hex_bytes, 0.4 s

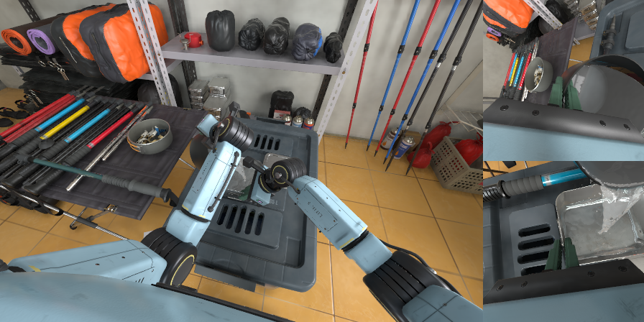R 7 556 348, -54 82 18, 26 -4 96, 9. L -120 413 493, -50 54 67, 64 76 -14, 7. Camera 1049, 0 74 67, 100 0 0

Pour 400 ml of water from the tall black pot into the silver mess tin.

800800800800800800EE08198127D1887818835FC9
